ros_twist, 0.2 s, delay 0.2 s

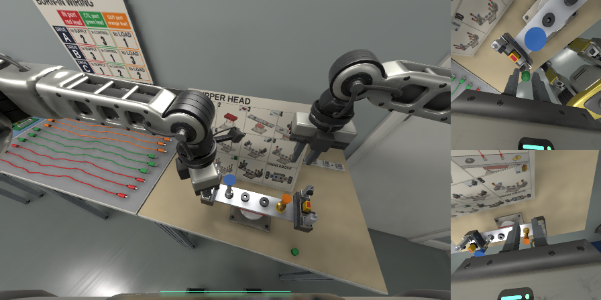R 360 -200 1051, 0 0 -100, -26 -96 0, 24. L 298 51 1019, 0 0 -100, -95 -32 0, 27. Base. Head 0 49. Camera 118 0 1360, 66 0 -75, 0 -100 0

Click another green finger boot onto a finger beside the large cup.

right_twist: {linear: {x: 0.000, y: 0.000, z: 0.000}, angular: {x: 0.00, y: 0.00, z: 0.00}}
right_gripper: {position: 0.024}
left_twist: {linear: {x: 0.025, y: 0.048, z: 0.104}, angular: {x: 0.02, y: 0.00, z: 0.24}}
left_gripper: {position: 0.027}
cmd_vel: {linear: {x: 0.000, y: 0.000}, angular: {z: 0.00}}
head: {pan: 0.00, tilt: 0.00}
